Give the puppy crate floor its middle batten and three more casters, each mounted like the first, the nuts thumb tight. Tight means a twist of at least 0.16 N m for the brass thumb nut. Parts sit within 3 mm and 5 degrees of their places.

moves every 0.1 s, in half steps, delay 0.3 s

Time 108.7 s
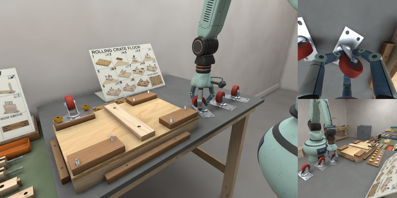C522 R554578419500600500401500487026t500483645i521510646m479510646e568435390

Ri485496494m516496494
hold
Ri485497494
hold
hold
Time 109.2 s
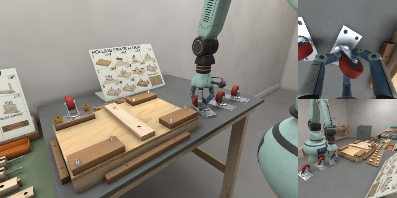C522 R554578419500600500401500487024t500484644i521508646m479509646e568435390

Rm516497494
hold
R500496500i484498494
R500478500
R497456496m517497493
R488432489500504500500
R476412478498508499500
R455412462498514499500
R437418445500522500500
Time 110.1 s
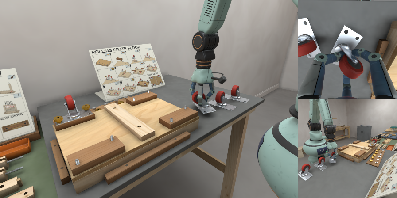C522 R553569418500600500401500489024t500485644i521509646m479509646e571429383

R424434434500526500500t500504498m517497493
R416448425498528499500
R412462423497528501500
R410470422499528502500
R408478418499530502500t500503498
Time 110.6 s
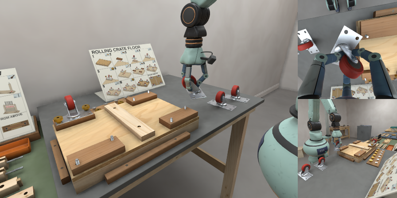C522 R535550402501600500400501509024t500485644i521509646m479510646e574420364

R408486418497530501500
R408492418497530501500
R406494417497532501500
R406498417499532502500
R404504416499530502500
